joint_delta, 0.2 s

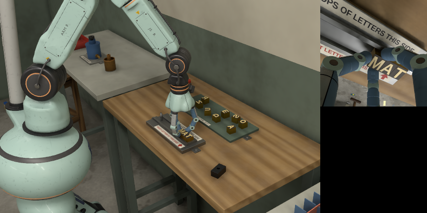R joints 36 23 118 9 34 47, 325 -246 39, -2 1 -100, 0 -100 -1, 20, tips 0 -11 146, 18 10 146, -18 10 146. Torso joints 269. Base. Camera -289 -1203 756, 43 76 -48, 85 -53 -8

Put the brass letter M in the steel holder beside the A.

R500500500500500500486t500499500i499500500m500500501 B500500500
